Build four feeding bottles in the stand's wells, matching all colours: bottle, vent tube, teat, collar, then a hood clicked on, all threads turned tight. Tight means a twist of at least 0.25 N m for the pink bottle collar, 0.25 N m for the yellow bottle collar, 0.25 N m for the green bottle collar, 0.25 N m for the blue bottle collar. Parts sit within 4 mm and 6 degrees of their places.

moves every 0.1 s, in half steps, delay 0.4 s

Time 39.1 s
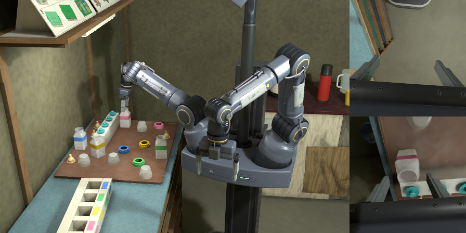C524 R425721759485599502488500401074e455643685 L533680526500600500593500464110e596593563

R502498500
hold
hold
hold
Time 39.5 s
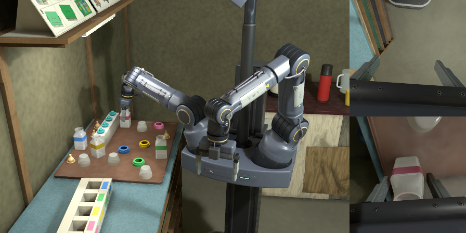C524 R425733759485599502488500401074e454649687 L533680526500600500593500464110e596593563

R502498500500500502476
hold
R502498500500500500500
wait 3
R502496500500500500496
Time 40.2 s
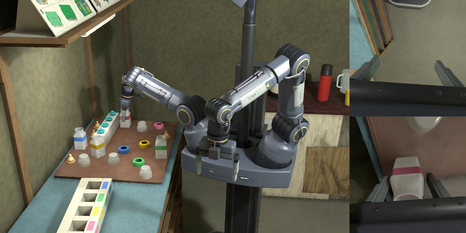C524 R425733759484599502488500401074e454649687 L533680526500600500593500464110e596593563

R502494500
R502480500
R502460498e499482490
R502436486e494464477
R499418466e492442459
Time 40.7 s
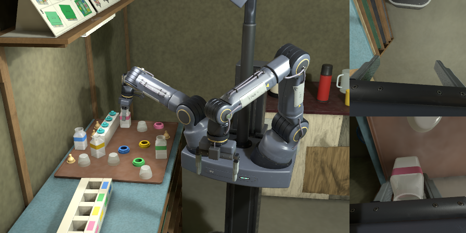C524 R425733759484599502488500401054e454649687 L533680526500600500593500464110e596593563

R497416442
R498426419500498500500
R496446406
R497456397
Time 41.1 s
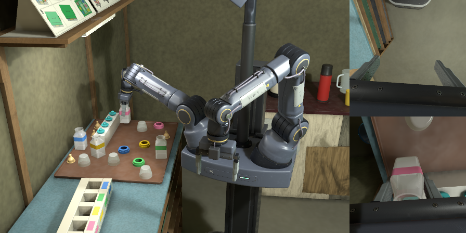C524 R425724757484599502488500401054e453645685 L533680526500600500593500464110e596593563

R496468391
R496476391500498498500
R496482391
R496486393e528448431
